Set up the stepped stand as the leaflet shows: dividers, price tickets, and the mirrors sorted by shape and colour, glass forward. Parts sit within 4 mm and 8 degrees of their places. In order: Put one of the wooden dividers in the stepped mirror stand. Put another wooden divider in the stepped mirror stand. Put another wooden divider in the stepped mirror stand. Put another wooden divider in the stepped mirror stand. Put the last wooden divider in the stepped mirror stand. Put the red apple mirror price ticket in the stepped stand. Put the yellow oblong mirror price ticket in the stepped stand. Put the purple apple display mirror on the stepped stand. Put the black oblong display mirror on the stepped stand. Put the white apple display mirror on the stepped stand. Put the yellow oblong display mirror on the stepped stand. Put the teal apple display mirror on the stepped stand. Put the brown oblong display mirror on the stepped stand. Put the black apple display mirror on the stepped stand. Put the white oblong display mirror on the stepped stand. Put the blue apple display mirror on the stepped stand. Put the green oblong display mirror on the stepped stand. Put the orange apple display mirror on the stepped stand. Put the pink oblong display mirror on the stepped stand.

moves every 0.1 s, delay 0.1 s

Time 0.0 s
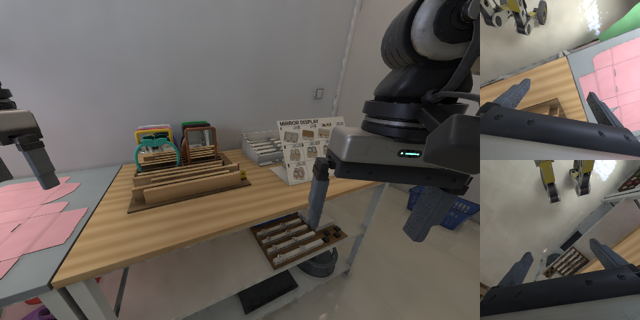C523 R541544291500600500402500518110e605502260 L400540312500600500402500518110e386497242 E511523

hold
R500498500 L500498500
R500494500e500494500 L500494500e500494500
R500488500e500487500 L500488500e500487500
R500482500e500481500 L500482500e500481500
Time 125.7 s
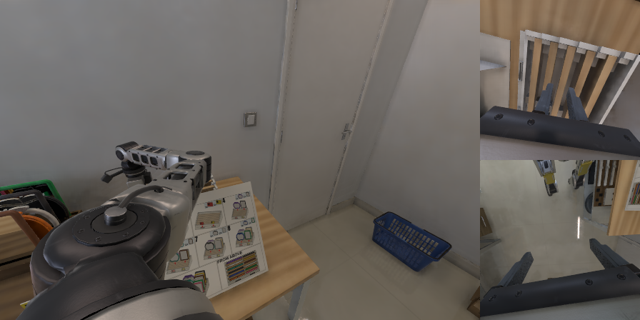C525 R575543245500600500442500581110e600501179 L403608376500600500458500591028e469552346 E555525

B490500504
B475500510
B462499515
B457499517
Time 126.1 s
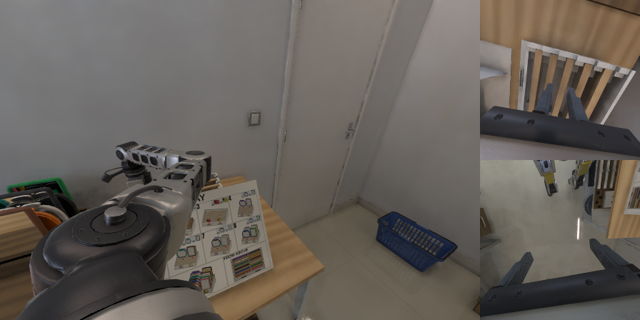C525 R575544245500600500441500581110e601501179 L403608376500600500458500591028e471552347 E555525

B462500515
B477500509
L502500501
hold
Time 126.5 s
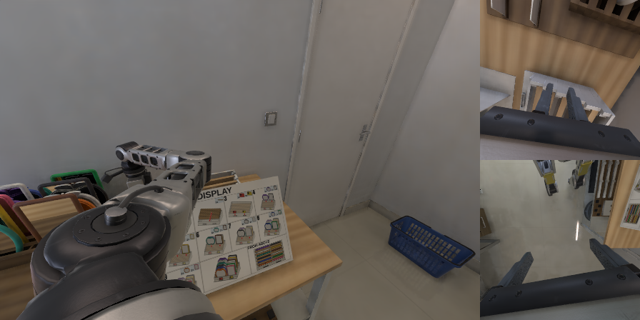C525 R575543245500600500442500581110e601501179 L404608377500600500458500591028e470552347 E555525

hold
hold
hold
hold
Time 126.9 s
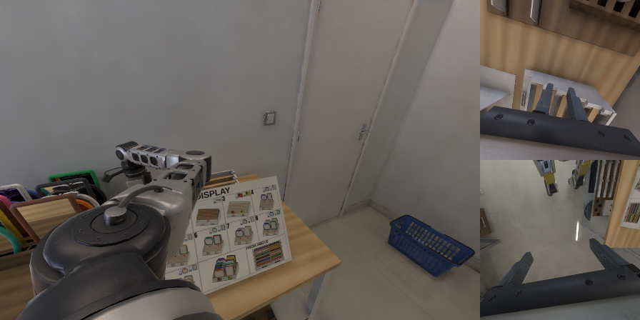C525 R575543245500600500442500581110e600501179 L404608376500600500458500591028e469552346 E555525

hold
L495502492
L489505483
L483508473500501500500
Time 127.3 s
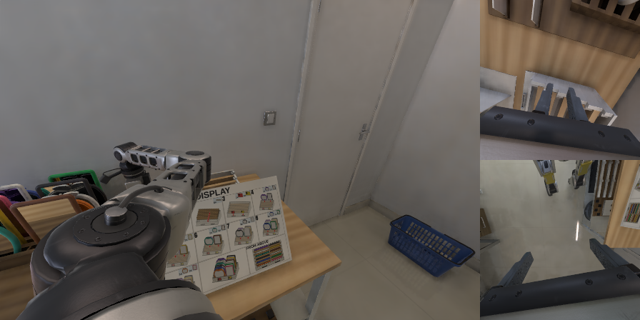C525 R575543245500600500442500581110e600501179 L402608374500600500458500591028e469552346 E555525

L478510466
L475512461500501500500
L474513460500501500486
L475512460
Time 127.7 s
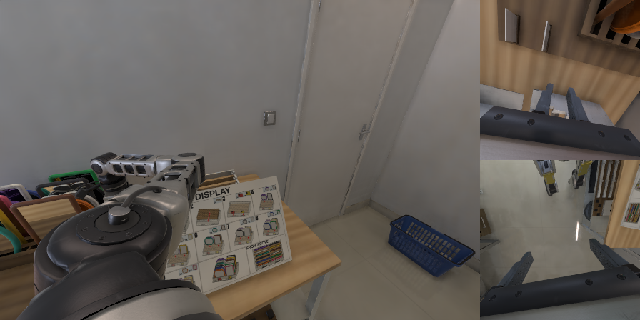C525 R575543245500600500442500581110e600501179 L393613359500600500459500591026e464553346 E555525

L477510463499501500500e480505496
L486506478e487504497
L494502493
L500501500
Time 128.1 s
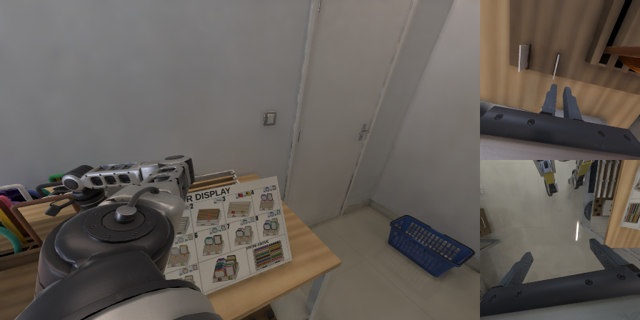C525 R575543245500600500442500581110e600502179 L385617347501600500460500592014e457555344 E555525

hold
hold
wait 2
L501500501
hold
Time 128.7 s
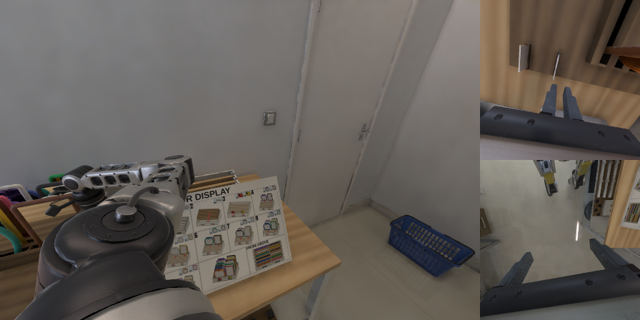C525 R575544245500600500442500581110e600502179 L385617347500600500460501592014e457554344 E555525

hold
hold
Le500496501
Le499489502
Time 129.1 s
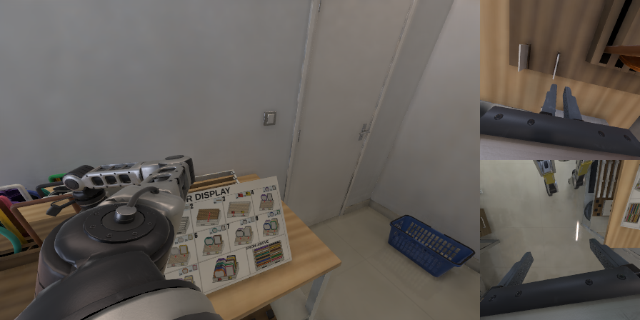C525 R575543245500600500442500581110e600501179 L385617347500600500460501592014e457554344 E555525

Le498481503
Le497481502
Le497483501
Le497481501
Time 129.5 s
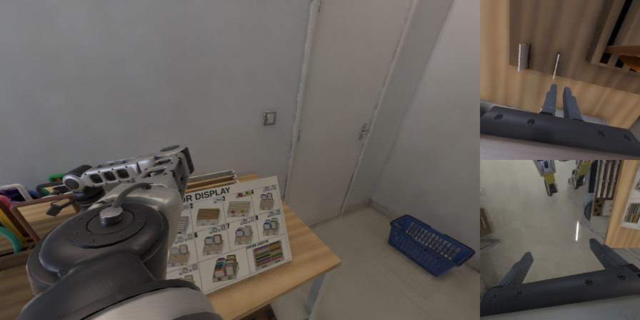C525 R575544245500600500441500581110e600502179 L385617347500600500460500592014e456548345 E555525

Le496481501
Le497485500
hold
hold
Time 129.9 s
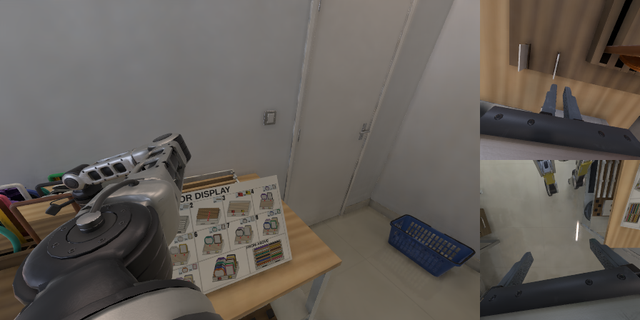C525 R575543245500600500442500581110e600502179 L385616347500600500460500592014e454540345 E555525

hold
hold
L493504489
L487507479500501500500
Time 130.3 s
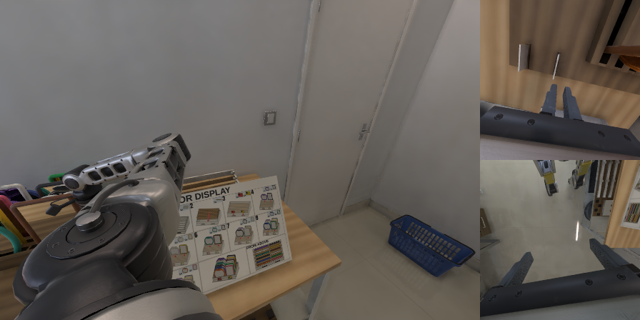C525 R575543245500600500442500581110e600501179 L385616347500600500460500592014e454540345 E555525

L487506479
L491504486
L496502493
hold
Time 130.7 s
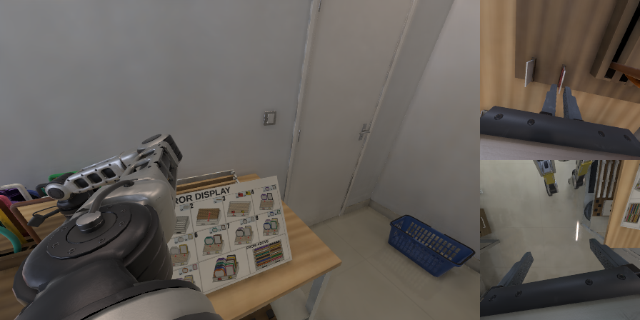C525 R575543245500600500442500581110e600501179 L380619339500600500461500592014e449540344 E555525

hold
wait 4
L500509503
L499518505
L499522504
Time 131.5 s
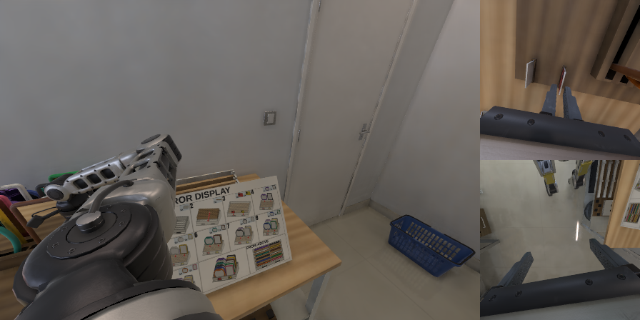C525 R575543245500600500442500581110e600501179 L380620339500600500461500592014e448540344 E555525

L499521501
L500518500
L500514500
L500508500
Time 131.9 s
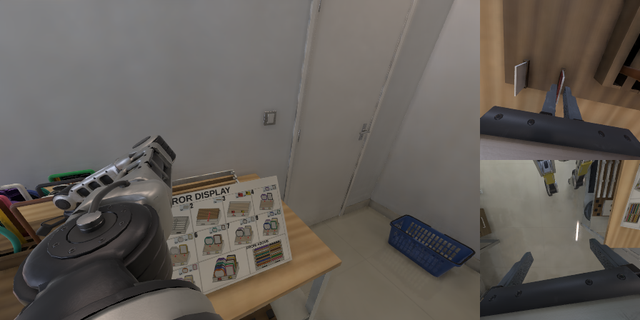C525 R575543245500600500442500581110e600501179 L380629340500600500461500592014e444541342 E555525

hold
hold
L500500500501500500486
hold
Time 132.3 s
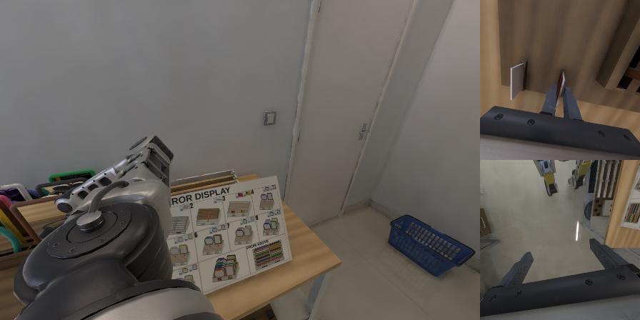C525 R575543245500600500442500581110e600501179 L380631340500600500461500592014e443541342 E555525

hold
hold
hold
hold
L500490500
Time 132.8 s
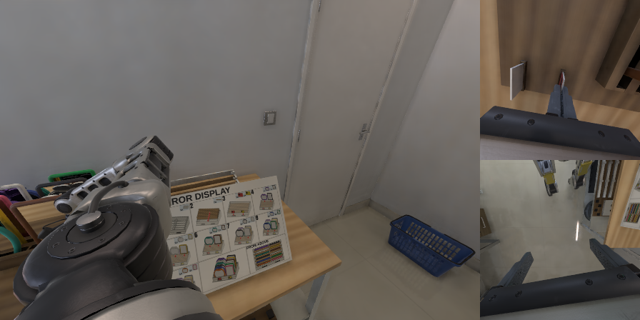C525 R575543245500600500442500581110e600501179 L380631340500600501461500592002e443541342 E555525

L500480500
L502470498
L503465494
L506466487500500500500
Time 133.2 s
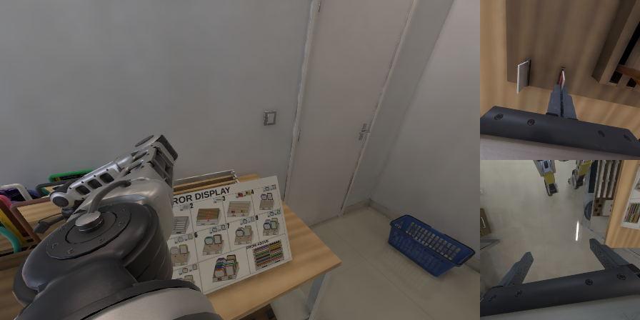C525 R575543245500600500442500581110e600501179 L380624340500600500461500592002e447540343 E555525

L508472481
L508478481
L506484485
L503492492
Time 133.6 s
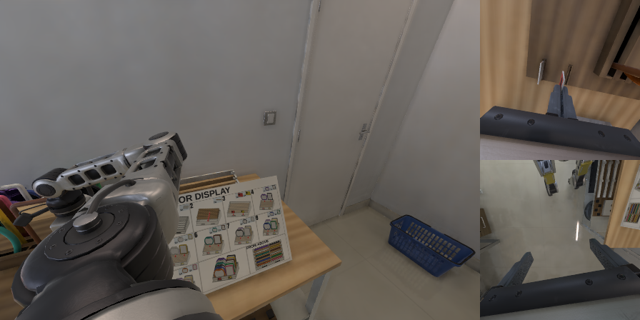C525 R575543245500600500442500581110e600501179 L383611333500600501461499592002e452539345 E555525

hold
hold
hold
B501500499
B503500492
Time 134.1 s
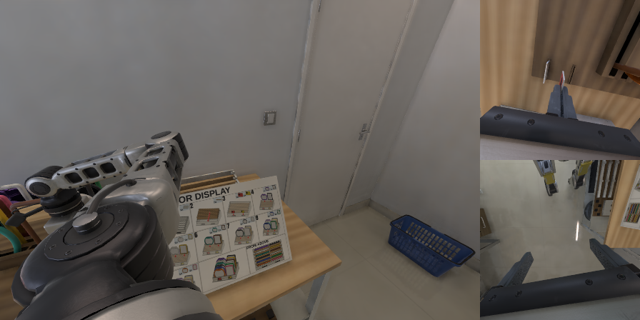C525 R575543245500600500442500581110e600501179 L384609331500600500461500592002e453539345 E555525

B507500478
L501499501 B512500462
L502499501 B516499448
B519499438
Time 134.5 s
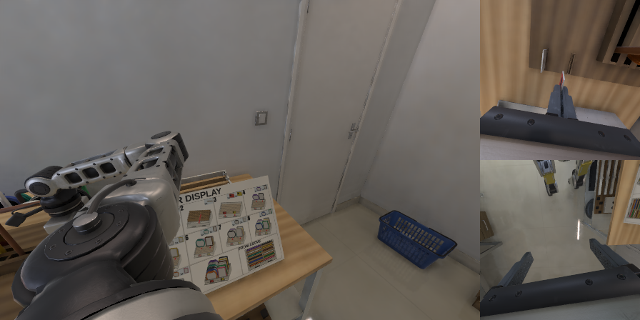C525 R575543245500600500442500581110e600501179 L384609331500600500461500592002e453539345 E555525

R501500499 L501500500 B521499431
B522499429
L501500501 B521498430
B520498436
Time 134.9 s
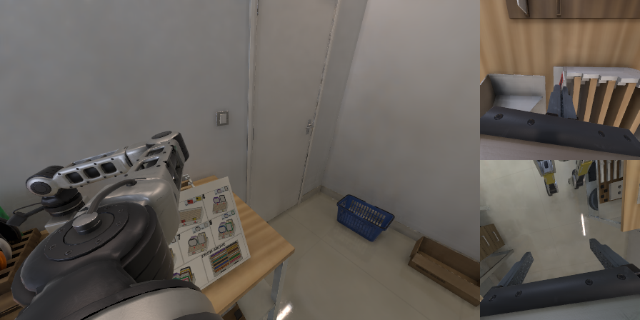C525 R575543245500600500442500581110e600501179 L384609331500600500461500592002e453539345 E555525

B517499445
L499500499 B513500457
B508500471
L498500499 B504500487
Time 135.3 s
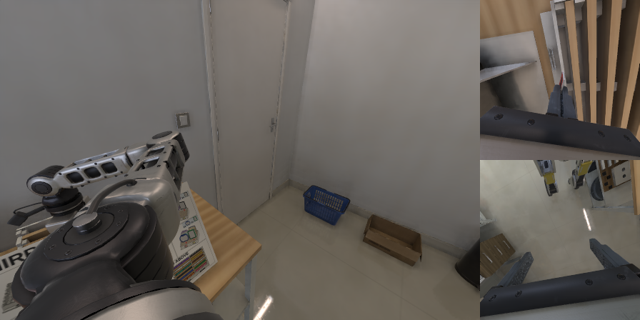C525 R575543245500600500441500581110e600501178 L384609332500600500461500592002e453539345 E555525

R499500500 L498500498
hold
hold
hold
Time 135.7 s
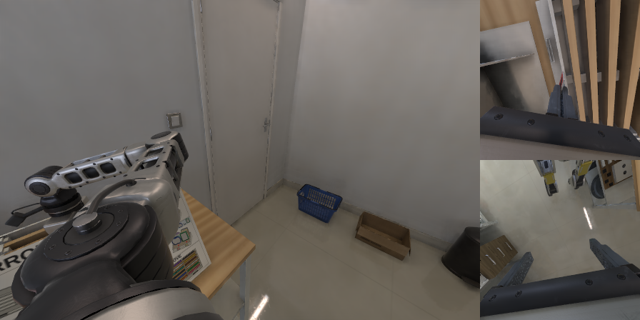C525 R575543245500600500441500581110e600501179 L384609331500600500461500592002e453539345 E555525

hold
L497502495499497500500
L494505489499492501500
L492507484499488502500
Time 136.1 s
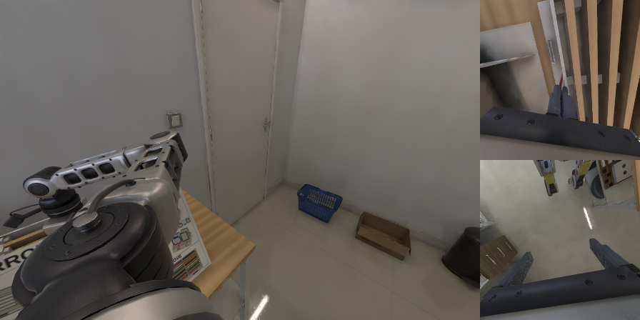C525 R575543245500600500442500581110e600501179 L383609330500600499458500591002e452539345 E555525

L491508482498485502500
L490510481498483502500
L490513482498484503500
L491518483498485503500
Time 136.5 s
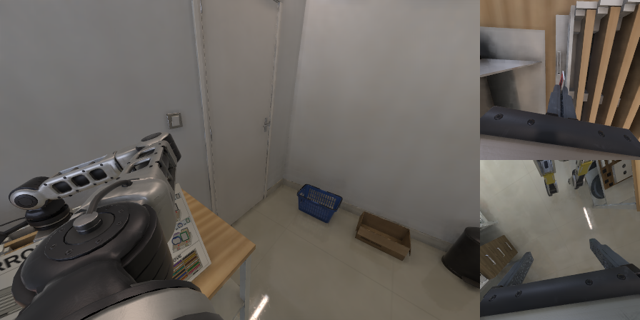C525 R575543245500600500442500581110e600501179 L379613322497600497439501579002e448539344 E555525

L493521485498488502500
L494518488499492501500
L496513492499495501500
L498507496500497501500
